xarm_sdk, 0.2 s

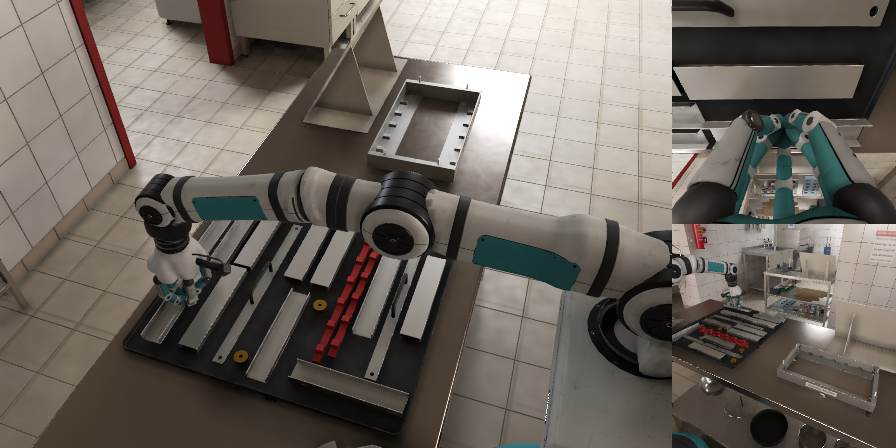R 835 36 49, 8 0 -100, 80 59 6, 5, tips 0 -12 146, 11 -4 146, 6 8 148, -6 8 148, -9 -2 148. Base. Camera 266 609 933, 28 -67 -69, -93 -35 -4
arm.set_servo_cartesian([835.4, 36.1, 48.7, 176.4, 2.6, 126.2])
arm.set_gripper_position(25)
arm.move_thumb(0.0, -11.8, 146.3)
arm.move_index(10.8, -4.4, 146.3)
arm.move_middle(5.5, 7.8, 147.7)
arm.move_ring(-5.5, 7.9, 147.6)
arm.move_little(-9.2, -2.4, 147.7)
base.move(0.0, 0.0, 0.0)

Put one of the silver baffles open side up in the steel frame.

arm.set_servo_cartesian([832.7, 31.9, 78.5, 176.5, 2.6, 127.2])
arm.set_gripper_position(0)
arm.move_thumb(0.0, -2.8, 141.3)
arm.move_index(-1.2, 0.6, 138.3)
arm.move_middle(-3.5, -5.2, 137.6)
arm.move_ring(3.5, -5.1, 137.6)
arm.move_little(6.8, 1.6, 137.7)
